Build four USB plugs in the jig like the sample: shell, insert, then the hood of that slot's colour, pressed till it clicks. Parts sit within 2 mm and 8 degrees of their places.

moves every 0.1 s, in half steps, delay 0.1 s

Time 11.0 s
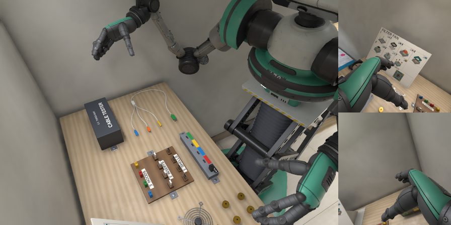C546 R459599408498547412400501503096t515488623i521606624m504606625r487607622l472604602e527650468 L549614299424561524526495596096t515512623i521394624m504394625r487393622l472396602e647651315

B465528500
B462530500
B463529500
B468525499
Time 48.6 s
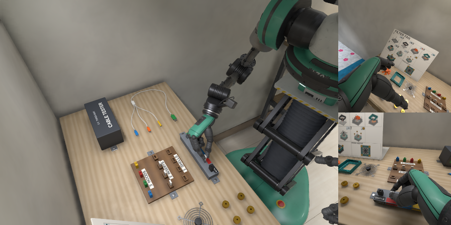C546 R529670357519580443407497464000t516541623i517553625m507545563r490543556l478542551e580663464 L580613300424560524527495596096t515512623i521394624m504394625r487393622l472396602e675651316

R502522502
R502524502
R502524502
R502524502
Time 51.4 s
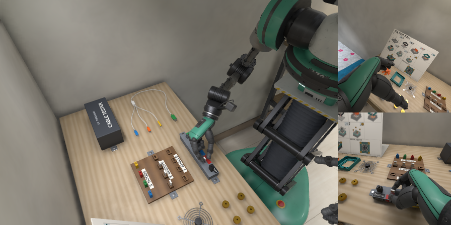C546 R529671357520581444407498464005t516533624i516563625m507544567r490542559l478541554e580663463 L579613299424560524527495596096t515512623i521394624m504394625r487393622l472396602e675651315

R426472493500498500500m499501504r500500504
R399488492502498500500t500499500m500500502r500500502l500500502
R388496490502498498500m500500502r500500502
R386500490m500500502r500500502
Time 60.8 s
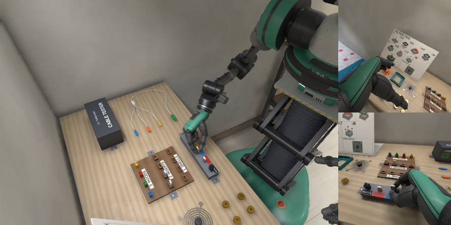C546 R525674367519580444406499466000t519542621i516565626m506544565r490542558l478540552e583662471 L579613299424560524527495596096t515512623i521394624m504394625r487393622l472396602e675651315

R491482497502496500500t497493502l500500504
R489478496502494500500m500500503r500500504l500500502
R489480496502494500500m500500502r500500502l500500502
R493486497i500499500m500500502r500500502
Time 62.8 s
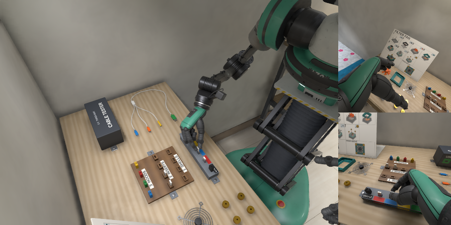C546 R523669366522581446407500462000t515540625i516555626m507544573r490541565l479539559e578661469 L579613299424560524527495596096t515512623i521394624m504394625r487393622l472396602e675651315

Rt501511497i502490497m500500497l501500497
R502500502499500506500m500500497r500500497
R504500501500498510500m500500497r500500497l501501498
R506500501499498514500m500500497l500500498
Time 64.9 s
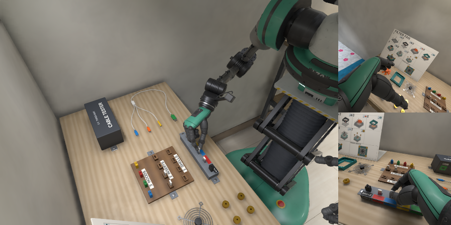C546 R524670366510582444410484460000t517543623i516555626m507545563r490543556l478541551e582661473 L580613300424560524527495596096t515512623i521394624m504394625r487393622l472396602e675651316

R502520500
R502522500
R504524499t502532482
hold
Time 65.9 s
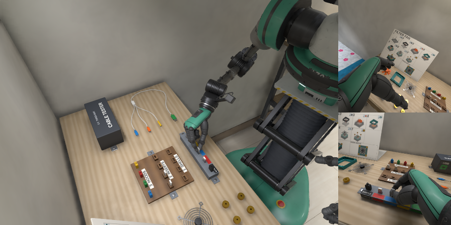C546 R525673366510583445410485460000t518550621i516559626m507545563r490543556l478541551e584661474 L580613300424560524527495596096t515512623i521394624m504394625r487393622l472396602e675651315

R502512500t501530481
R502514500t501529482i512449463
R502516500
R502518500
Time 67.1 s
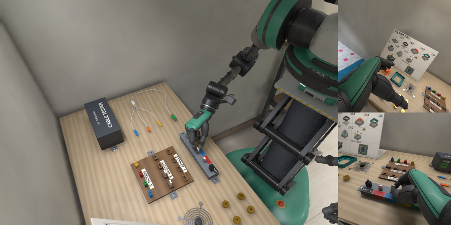C546 R526674367509582443410483460000t519554619i516562626m507545563r490543556l478541551e585660475 L580613300424560524527495596096t515512623i521394624m504394625r487393622l472396602e675651316

hold
hold
R502520498t501523485i508459479
R502514498t500508496i502485496
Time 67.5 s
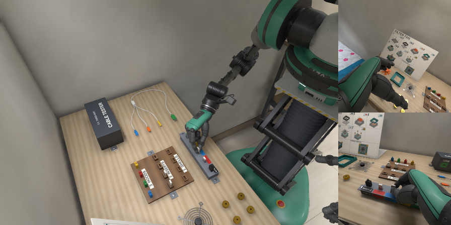C546 R526674367509582443410483460000t520555619i516562626m507545563r490543556l478541551e586661475 L580613300424560524527495596096t515512623i521394624m504394625r487393622l472396602e675651316

R502512498t500499500i500501500
Rt500499500i500502500
Rt499498500i500501499
Rt499497500i500500499
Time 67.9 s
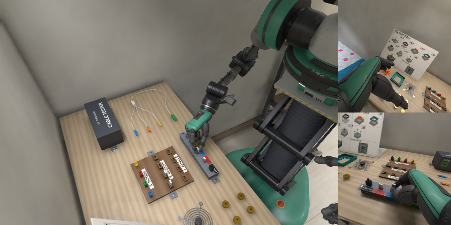C546 R526675367510583445410484460000t521553619i515566627m507545563r490543556l478541551e585661475 L579613300424560524527495596096t515512623i521394624m504394625r487393622l472396602e675651315

R503506491510500500500t498490501i500503499m500500502r500499501l500499501
R505502485520500500500t496476503i500508499m500499506r500499502l501498503
R509502482524498500500t496468504i500514499r500498506l501498505
R507500482524498500500t497472503i500520499m499500506r500499504
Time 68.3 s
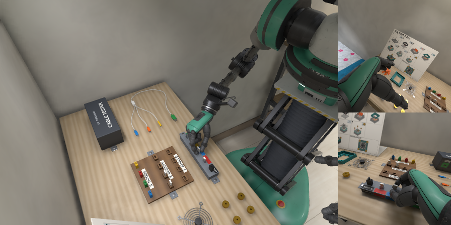C546 R527675365510587452410487459005t518538621i515572625m507544567r490542558l478540553e582662470 L579613300424560524526495596096t515512623i521394624m504394625r487393622l472396602e675651315

R507498484529498501500t497473502i500517500m499500505r500498504
R507492484531496503500t499486501i500508500m500500505r500498503l501500502
R506492489531496503500t500494500i500499500m500500502r500499503
R506494491529496501500i500496500m500500503r500500502l500500502
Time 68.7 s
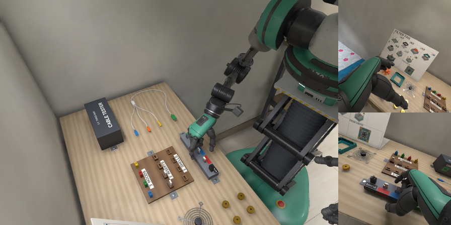C546 R528675363509595471411495456043t515508624i515589625m506544573r490539563l479539557e575662461 L579613300424560524526495596096t515512623i521394624m504394625r487393622l472396602e675651315

R505496493518498501500r500500502l500500502
R502498498r500501502
Ri500499500
R500500502500500500500m500500499l500500501
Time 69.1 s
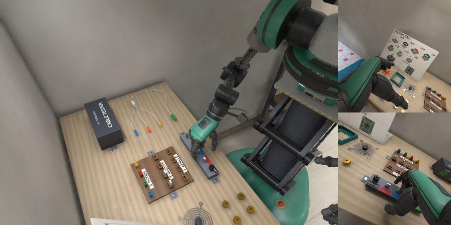C546 R529674363509598482411500455042t515508624i515586625m506544575r490540566l479539559e572662457 L579613299424560524526495596096t515512623i521394624m504394625r487393622l472396602e675651315

Rt500498500i500502500
R502504500t500492500i500508500
R502508500t500490500i500509500
R502510502
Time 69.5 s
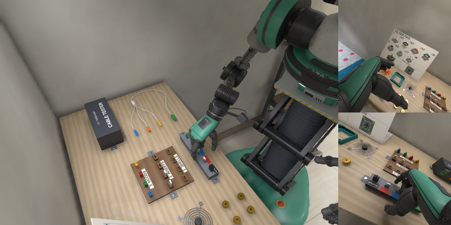C546 R529675363509598481411500455049t515504624i515591625m506544574r490540566l478539560e572662457 L579613299424560524526495596096t515512623i521394624m504394625r487393622l472396602e675651315

R503512504m500500501
R502516502
R502522502
R502528502
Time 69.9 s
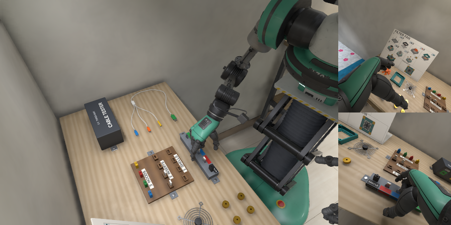C546 R529675363508598481411499454056t515498624i515595625m506544573r490540566l478539560e573662458 L580613300424560524527495596096t515512623i521394624m504394625r487393622l472396602e675651315

R505532503m500500503
R505536503
R505542503
R503546504
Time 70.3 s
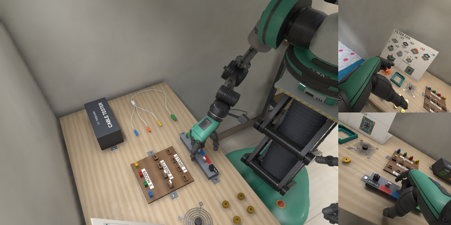C546 R529676363507598480411497454056t515498624i515595625m506544571r490540566l478539560e573662458 L580613300424560524527495596096t515512623i521394624m504394625r487393622l472396602e675651316

R503544504m500500507
R505540503
R505536503m500500508
Rm500501508
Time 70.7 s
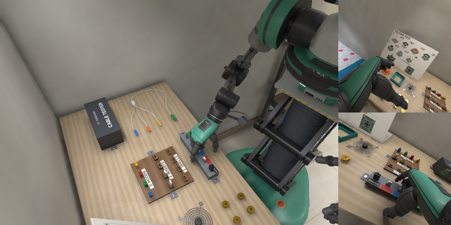C546 R529678363506598480411496454056t515498624i515595625m506543571r490540566l478539560e574662459 L580613300424560524527495596096t515512623i521394624m504394625r487393622l472396602e675651316

Rm500501508
R503532504t500505500i500496500m500501506
R500516502t500510500i500490500m500501504
R496496501t500514500i500487500
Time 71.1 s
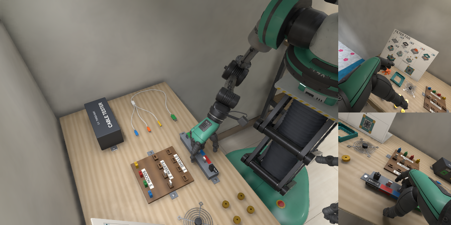C546 R529678363506598481411497454052t515501624i515592625m507543571r490540566l478539560e574662458 L580613300424560524527495596096t515512623i521394624m504394625r487393622l472396602e675651316

R489466496t500513500i500487500m500500503e476494482
R480438489t500512500i500500501e466488470
R458434479491502494500t500510500i500504500e465488462
R434452469480504489500t500509500
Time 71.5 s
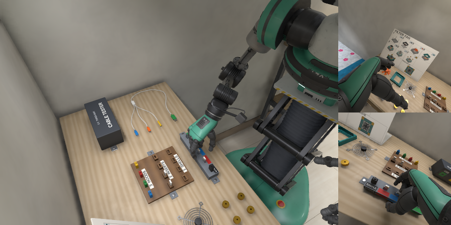C546 R526669361509598481411500455031t515517624i515583626m506544575r490540566l478539560e568660453 L579613299424560524527495596096t515512623i521394624m504394625r487393622l472396602e675651315

R414480461473506487500t500508500
R403498457469508485500t500509500
R401506457465508486500t500498500i500497500m500500499
R407510460465508486500t500501499i500491500m500500498r500500498l501500499
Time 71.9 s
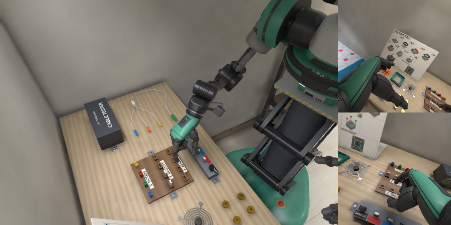C546 R508665352518591462409501458023t515527624i515586625m506544575r490540566l478539560e563658445 L579613299424560524526495596096t515512623i521394624m504394625r487393622l472396602e675651315

R425520467472508489500t500502500i500495500m499500500r499500500l501500500
R445530475482506493500t500502500i500493500m500500501r500500501
R469534487492504499500t500501501i500490500m500500501r500500501
R489532496t500502500i500488500
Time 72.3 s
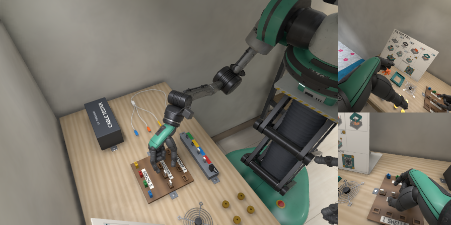C546 R494669345523581447408501462018t515528624i515578625m506544574r490540566l479539560e561657440 L579613299424560524526495596096t515512623i521394624m504394625r487393622l472396602e675651315

R500520500i500488500
R502508500500500500500t500501500i500498500
Rt500506499i500496499m500500499r500500499l500500499
Rt499500500i500497500m500500499r500500499l500501500
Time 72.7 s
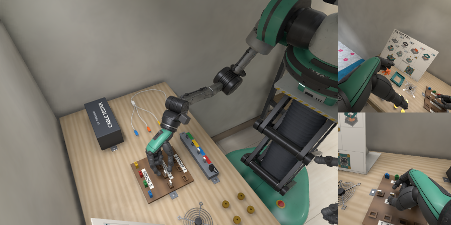C546 R494673345522581446407500462011t516529624i515566625m506544574r490540566l479539560e562657440 L579613299424560524527495596096t515512623i521394624m504394625r487393622l472396602e675651315

Ri500498500r500500499
Rt500503499i500495499m500500499r500500499l500500499
Rt500501500i500498500m500500501r500500501l500499500
R500502502t500503500i500497500
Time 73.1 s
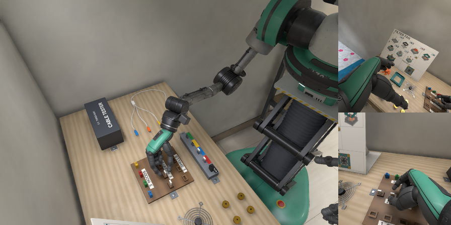C546 R494673345522581446407500462006t515532624i515562625m506544573r490540565l479539559e562657440 L579613299424560524527495596096t515512623i521394624m504394625r487393622l472396602e675651315

R500504502t500502501i500498501
Ri500496500
Rt500504500i501495500
Rt500505500i501495500
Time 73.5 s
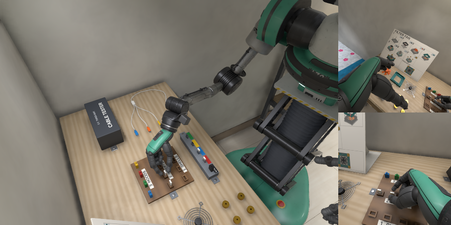C546 R494673345522581446407500462002t515534624i516559625m506543574r490540566l478539559e562657440 L579613299424560524527495596096t515512623i521394624m504394625r487393622l472396602e675651315

Rt500505500i501495500
Rt500504500i500495500
Rt500502500
Rt500504498i500495498m500500499r500500499
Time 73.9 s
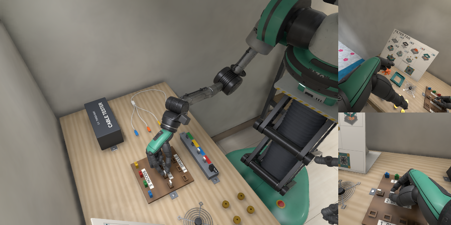C546 R494673345522581446407500462000t515538625i516555626m506543574r490540566l478539559e562657440 L579613299424560524527495596096t515512623i521394624m504394625r487393622l472396602e675651315

Rt501509496i502492496m500500497r500500497l501501498
R500498500l501501497
R500488500t501510497m500500497r500500497
R502476500t501508498i501492498m500500497r500500497l501500497
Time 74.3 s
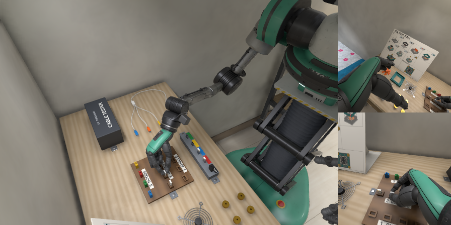C546 R494673345522581446407500462000t515539624i517554625m506544572r490540564l479539557e562657440 L579613299424560524527495596096t515512623i521394624m504394625r487393622l472396602e675651315

R503466504m500500497r500500497
R510464512
R531472535i501491497m500500497r500500497l500500498
R551486558
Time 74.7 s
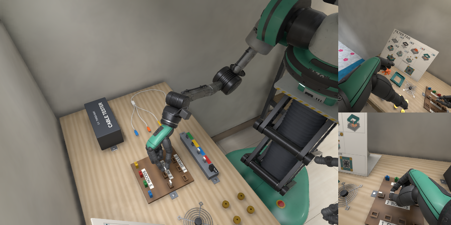C546 R494667346522581446407500462000t515539624i517554626m506544569r490540561l479539555e561657440 L579613299424560524527495596096t515512623i521394624m504394625r487393622l472396602e675651315

R564496574m500500497r500501497l500501498
R569500581
R570502583m500500497l500501499
R567502577500500498500
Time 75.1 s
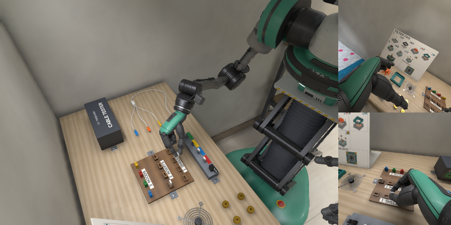C546 R509665362521581446407499463000t515539624i516554626m506544565r490541557l479540552e574662458 L579613300424560524527495596096t515512623i521394624m504394625r487393622l472396602e675651316

R556502563m500501498r499501499l500501499
R543502545
R523502524
Rr500502499
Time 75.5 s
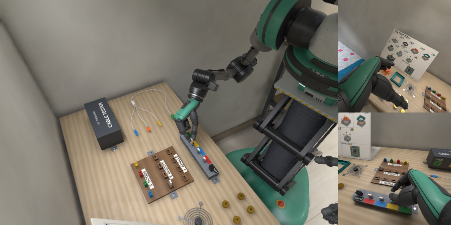C546 R519666373521581446407500463000t515539624i516554626m506545563r490541557l478541551e582663467 L579613300424560524527495596096t515512623i521394624m504394625r487393622l472396602e675651316

hold
hold
R502504502497504505500
R503506506496510509500
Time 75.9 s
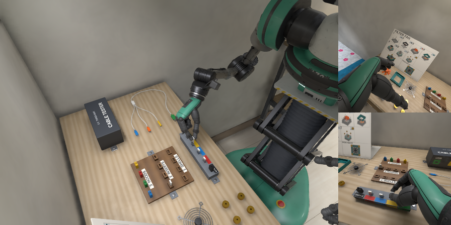C546 R519666374521581446407500463000t515539624i516554626m506545563r490543556l478541551e584663469 L579613299424560524527495596096t515512623i521394624m504394625r487393622l472396602e675651315

R503506504
R502506500498504502500
R500508500
hold
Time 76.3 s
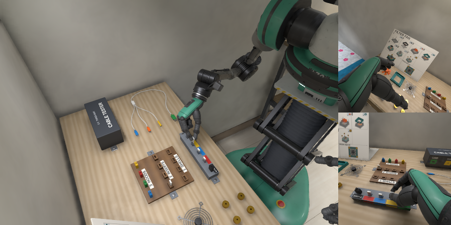C546 R520667375516581443406495467000t515539624i516554626m506545563r490543556l478541551e587663469 L579613299424560524527495596096t515512623i521394624m504394625r487393622l472396602e675651315

R500504502
hold
R500502500
hold
